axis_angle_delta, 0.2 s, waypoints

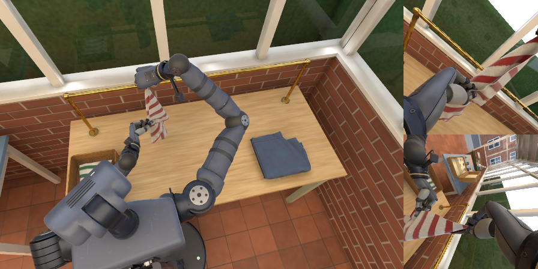R 550 -159 571, 57 9 -82, -5 100 8, 0, tips 12 40 125, 21 47 125, 4 50 126, -12 47 122, -27 49 110. L 518 -134 364, 43 -88 -19, -90 -44 -1, 0, tips 16 -41 125, 24 -50 126, 4 -48 126, -12 -47 121, -28 -49 109. Base. Camera -104 -151 1273, 46 -19 -87, -32 -95 3

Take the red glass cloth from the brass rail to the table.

right position: 0.0 -0.3 0.1; rotation: 0.04 0.42 -0.91 7.5; gripper: 0.1; thumb: 0.5 2.5 -1.0; index: -0.1 -1.2 -0.4; middle: 0.1 -0.6 -0.3; ring: 0.0 0.0 0.0; little: 0.0 0.0 0.0
left position: 0.3 0.8 0.5; rotation: 0.82 0.52 -0.23 2.4; gripper: 0.0; thumb: 0.2 -2.2 -0.9; index: -0.4 1.3 -0.6; middle: 0.1 0.7 -0.3; ring: 0.0 0.0 0.0; little: 0.0 0.0 0.0
base: 0.0 0.0 0.0
